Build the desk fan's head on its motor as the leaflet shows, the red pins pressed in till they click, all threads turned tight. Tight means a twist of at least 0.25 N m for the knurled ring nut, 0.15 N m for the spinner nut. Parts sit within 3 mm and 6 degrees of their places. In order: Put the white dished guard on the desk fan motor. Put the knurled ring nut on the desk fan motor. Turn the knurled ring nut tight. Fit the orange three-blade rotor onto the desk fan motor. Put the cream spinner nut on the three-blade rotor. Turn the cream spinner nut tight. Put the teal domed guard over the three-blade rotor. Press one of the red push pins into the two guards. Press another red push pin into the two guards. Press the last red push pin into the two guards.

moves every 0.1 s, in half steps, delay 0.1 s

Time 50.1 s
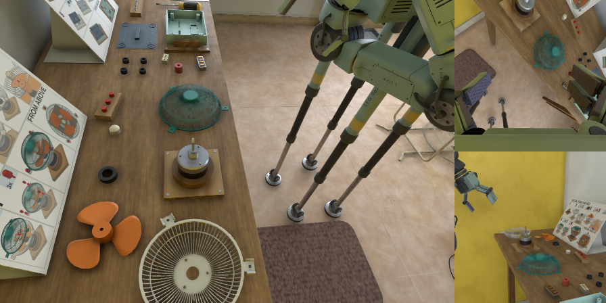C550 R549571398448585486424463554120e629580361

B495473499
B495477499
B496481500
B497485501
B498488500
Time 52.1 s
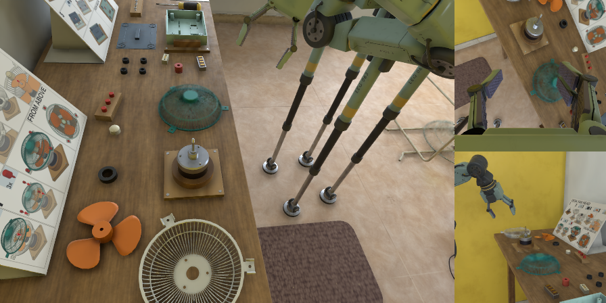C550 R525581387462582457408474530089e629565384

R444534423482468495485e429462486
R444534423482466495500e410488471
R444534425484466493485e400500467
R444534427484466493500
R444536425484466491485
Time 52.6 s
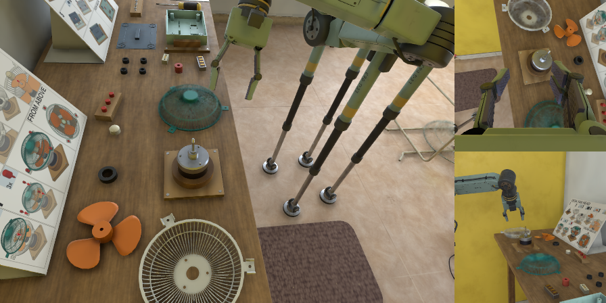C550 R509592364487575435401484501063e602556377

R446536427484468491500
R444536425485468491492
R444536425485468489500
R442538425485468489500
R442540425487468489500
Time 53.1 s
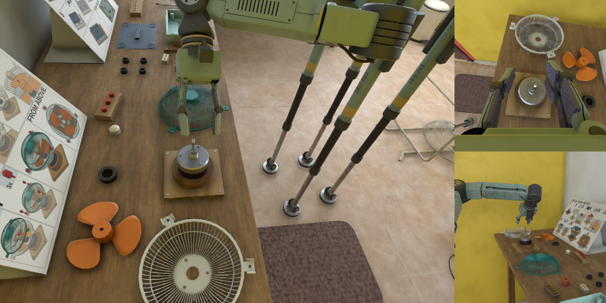C550 R495601345514567427404492474051e579556376

R442542423489470489500
R440544425489474489500
R444542431491476488500e388550532
R455540442492480492500e402546535
R466534458494486494500
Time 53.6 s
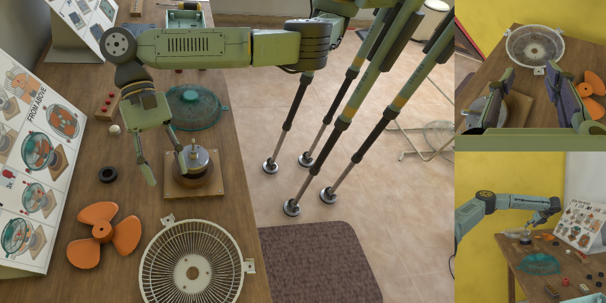C550 R479613324542558430414500448051e542571383

R481520477
hold
hold
hold
R505518490
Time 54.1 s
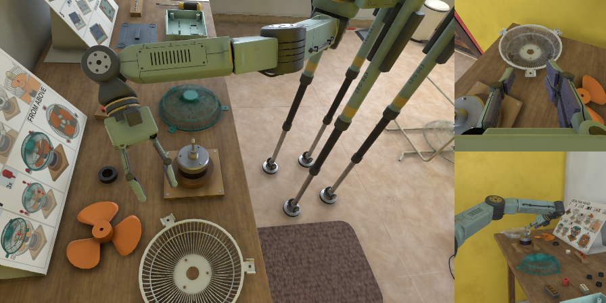C550 R477616321545556430416500446051e537574385

R513536479
R519554471
R518560469
R517552473
R511536481
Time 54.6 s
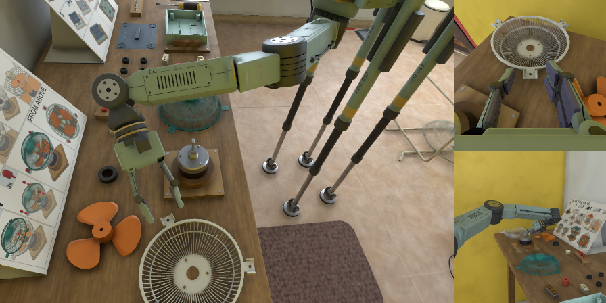C550 R481629314545556430416500446051e540581382

R507518490
hold
hold
hold
R498500500500500500469
hold
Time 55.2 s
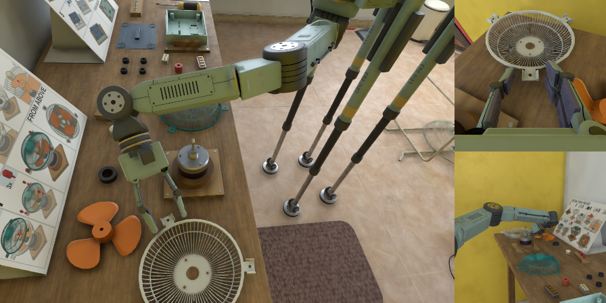C550 R482631313545556430416500446050e540583382

hold
hold
hold
hold
hold
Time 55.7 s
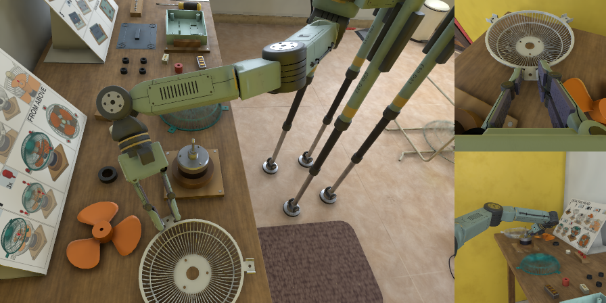C550 R482631313545556430416500446025e540583382

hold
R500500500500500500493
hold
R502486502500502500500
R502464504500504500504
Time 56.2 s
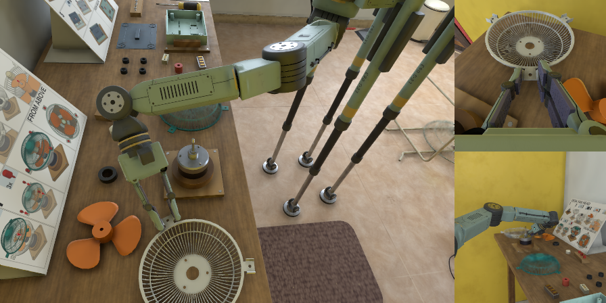C550 R482631313545556430416500446025e540583382

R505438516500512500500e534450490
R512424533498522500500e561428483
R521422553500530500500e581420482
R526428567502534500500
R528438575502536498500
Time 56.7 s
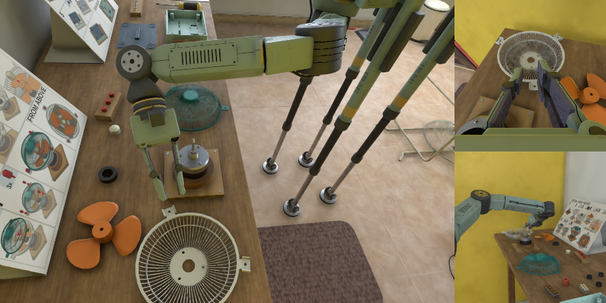C550 R485613322530556423407499464021e553568378

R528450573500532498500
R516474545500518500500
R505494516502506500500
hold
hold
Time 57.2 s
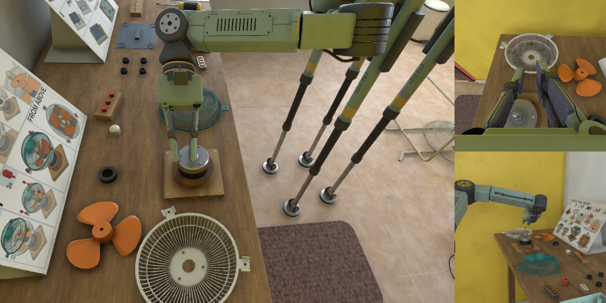C550 R489605334514556418401500483019e570557377

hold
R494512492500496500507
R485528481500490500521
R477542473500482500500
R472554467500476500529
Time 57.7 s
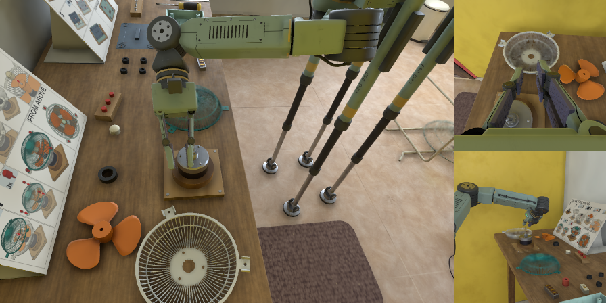C550 R487609331519556419403500477026e567559377

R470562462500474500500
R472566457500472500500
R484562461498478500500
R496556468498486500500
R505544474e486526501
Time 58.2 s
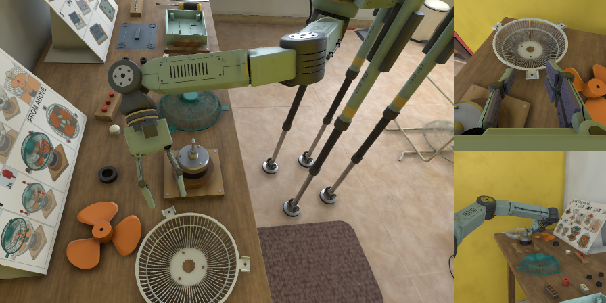C550 R481627320538556426411500454051e546577379

R505532482500498502500e498510500
R504514492e502504498
hold
hold
hold
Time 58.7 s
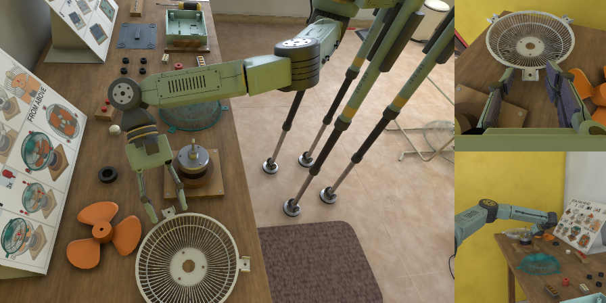C550 R482631317538556427412500453051e546579379

R500500500500500500469
hold
hold
hold
hold
hold
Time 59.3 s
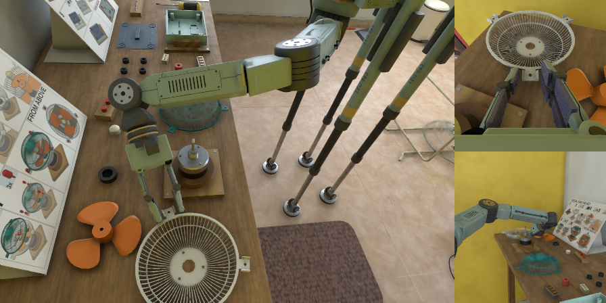C550 R482631317538556427412500453028e546579379

hold
hold
R500500500500500500493
hold
R500498500500502500504
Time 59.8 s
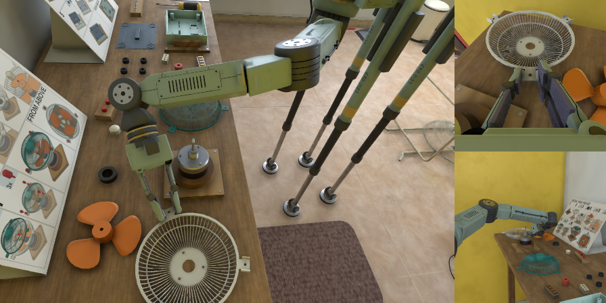C550 R482631317538556427412500453025e546579379

R498480494500504500500
R495458490500506500500
R498442496500510500500
R505438510498516498500
R514432533498522498500
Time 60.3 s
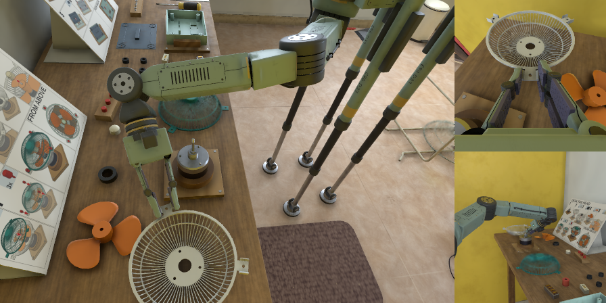C550 R482624316535557425409500458025e548575379

R523432557500526500500e576432492
R530436573500532500500e586428498
R532444584500536498500e592450495
R535450588500536498500e592476491
R535456588502536500500e588494489
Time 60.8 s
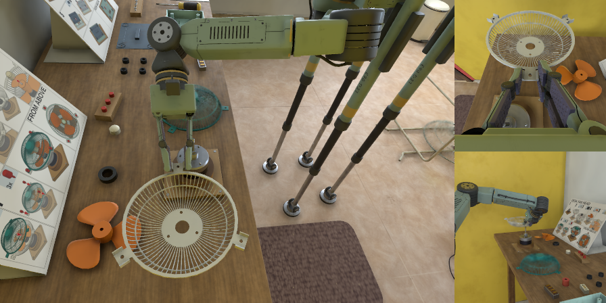C550 R488606333512556418401500486025e570559377

R537460590502534500500e582504492
R537464592500534498500
R537470594500534498500
R537476594500532500500
R535490586500528500500
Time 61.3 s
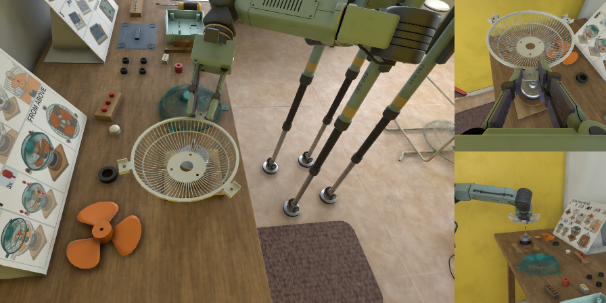C550 R499594361480556419403500524025e596556377

R528506573500522500500
R516532547502512500500
R507552520502506500500
R500560506
R500554502e492514492
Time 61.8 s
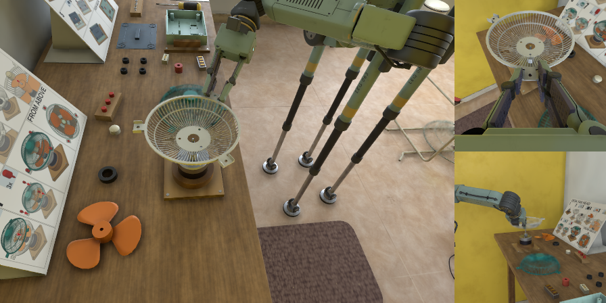C550 R504600374469556423407500537025e601559376

R500532500
hold
hold
hold
hold
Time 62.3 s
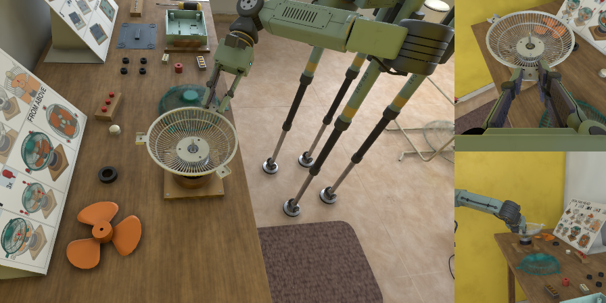C550 R504607374469556423407500538025e600561375

R500502498
R500504496
R500506496498498500500
R500510498
R500514500
R500516502
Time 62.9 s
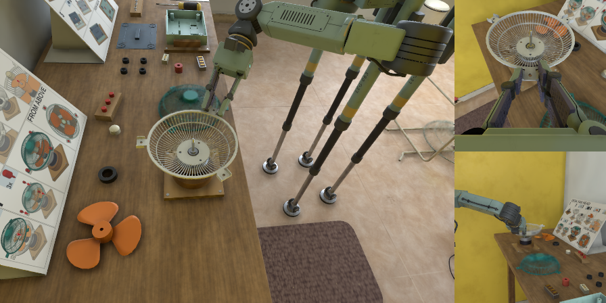C550 R504609374470556423407500537025e599562375

R500516502
R500510500
R500506500
hold
hold
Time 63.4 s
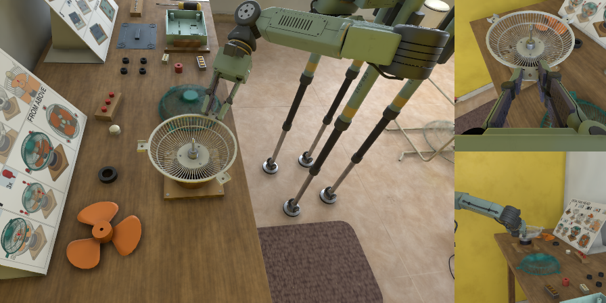C550 R504612374469556423407500537025e598563374

hold
R500500498500500500525
hold
hold
hold
hold
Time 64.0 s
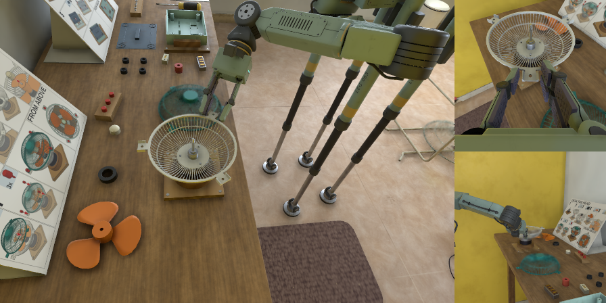C550 R504612374469556423407500537040e598563374

hold
R502488504
R505468510
R499454514504498500500
R489450519510492497500
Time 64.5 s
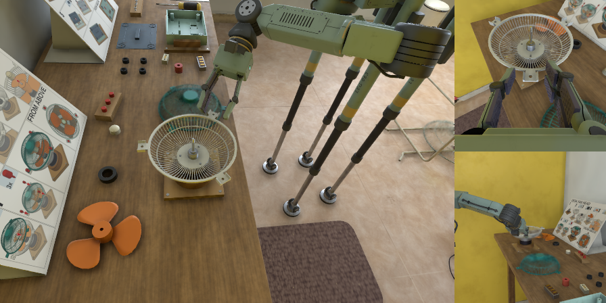C550 R504609375469556423407500537050e599562375

R471456524516486493507
R453468526522482493500
R443478527524480493509e410480509
R439484529526480493500
R441486529524482495500
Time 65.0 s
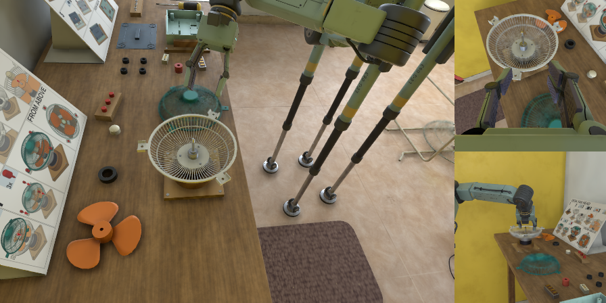C550 R493598382484571431402500522060e577556377

R449492523520486497500
R467496514512492499500
R486498505
hold
R500500500
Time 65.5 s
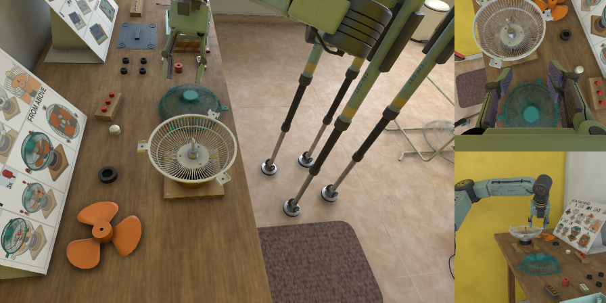C550 R484596386492580440401500513060e567556378

R500500500500500500500
hold
R500500500 B504502505
B514506518
B528513535
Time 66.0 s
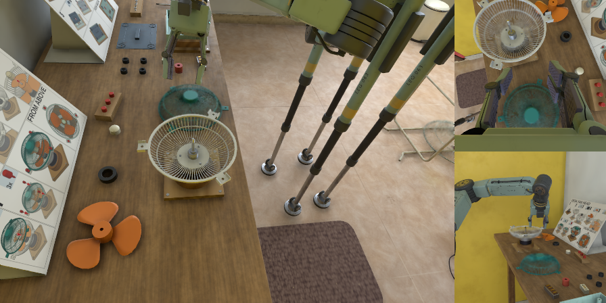C550 R484596381493579440401500511060e567556375

B540519549
B545522555
B543521553
B535517544
B524511530
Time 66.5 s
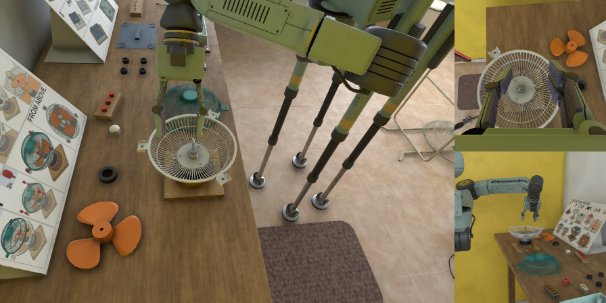C550 R488597335505580440400500492060e572556345

B509504512
hold
hold
hold
hold
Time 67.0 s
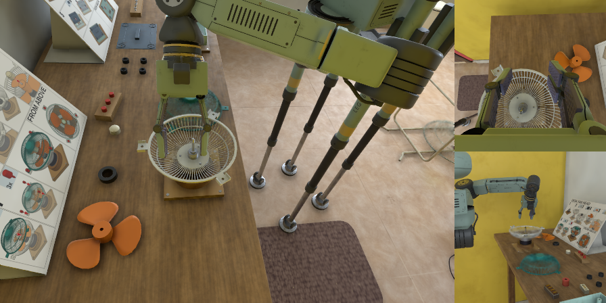C550 R490596331506580440400500490060e572556342

hold
R496498502
R476494505506496500500
R452490510512490501500
R427488518518484503500
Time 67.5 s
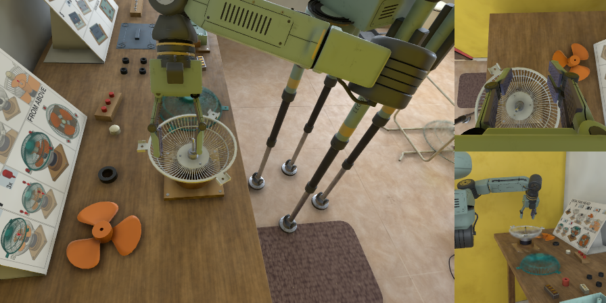C550 R486595331507581442401500488060e570556342

R409490523524482505500
R403498525528480507500
R407508523528478509500e407516521
R415522520526478509500e419520522
R417534522527478511500
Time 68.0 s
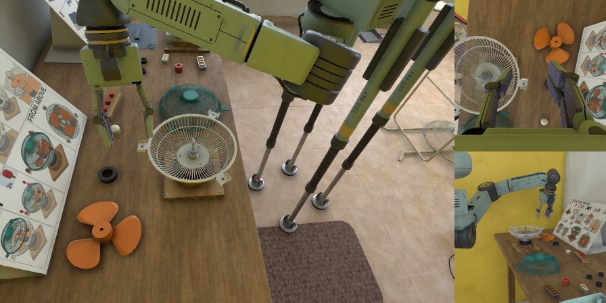C550 R462595337512593466405501469060e544559346

R425552520527478513500
R437568515525478515500e464532506
R453582512525478515500e486532497
R466588510523480515500e499548484
R480582505519484513500e511556477
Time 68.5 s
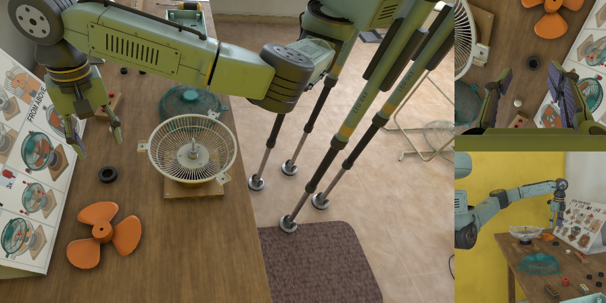C550 R444615342504600494414501448060e530571348

R492562500513488509500e515542481
R498530500506494506500
R500510500
hold
hold
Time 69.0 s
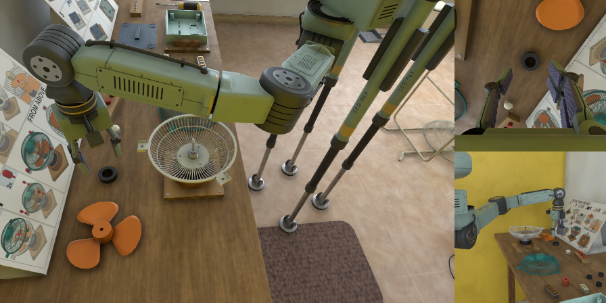C550 R442623342500600501417500444060e532577346

R502516498
R502532498
R502548498
R502550498
R500542498
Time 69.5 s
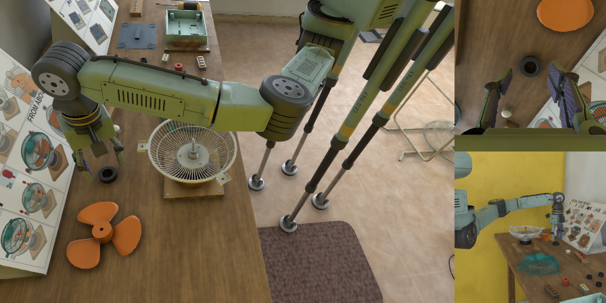C550 R443633342500600500417500444060e533583344

R500532500e500508498
R500518500
R500504500
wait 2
R500500500500500500475
hold
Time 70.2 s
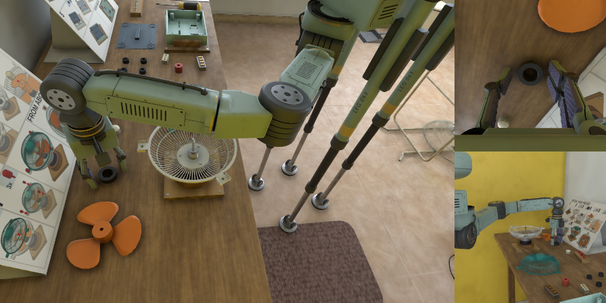C550 R443637342500600500417500444060e533584344

hold
hold
hold
hold
hold
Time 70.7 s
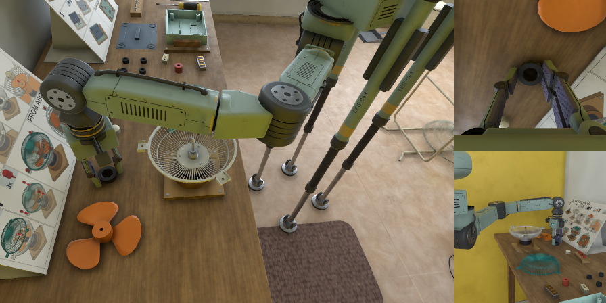C550 R443637342500600500417500444040e533584344

R500500500500500500492
hold
hold
R500486500500498500500
R500460500500496500504
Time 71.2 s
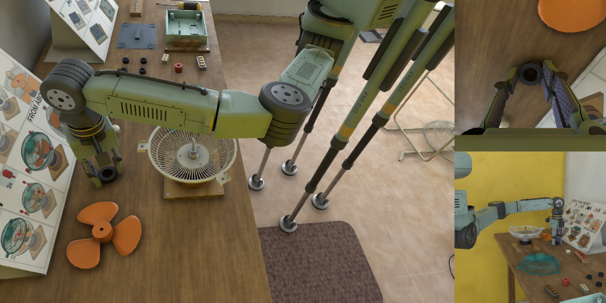C550 R443637342500600500417500444040e533583344

R506432500500488500500
R514410501500478500500
R526400503500470500500e518444503
R542398504500464500500e532442498
R558406505500464498500e546446496
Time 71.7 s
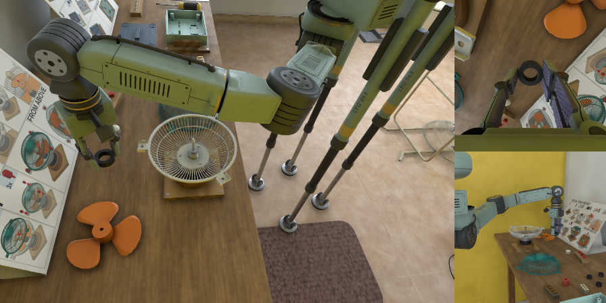C550 R447615342499600500430500429040e537571344

R570418506502462498500
R583432508502462498500
R594446507502462498500
R603460509502460498500e595474487
R607480510502462500500e604480489
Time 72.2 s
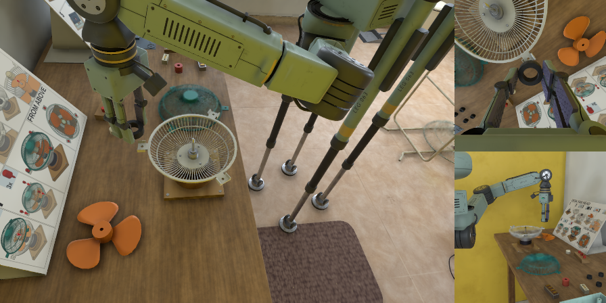C550 R466596344500600500456500410040e553563342

R603502511502468498500e602496491
R592526507502472498500e592508493
R564548505502478498500
R536570504502484498500
R514576501
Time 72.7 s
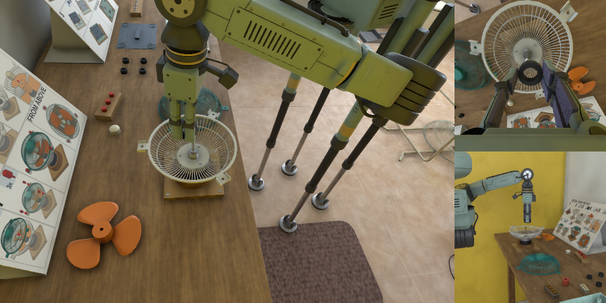C550 R491599346500600500484500401040e578563340

R502568500500498500500e512530491
R500546500e508516496
R500520500
hold
hold
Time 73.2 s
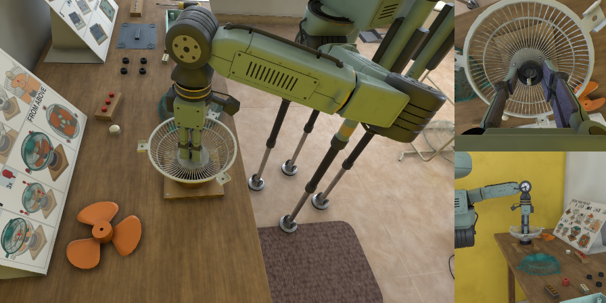C550 R493613347500600500488500401040e581569338

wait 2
R500500502
R500502504
R500504504
R500510502
R500514500
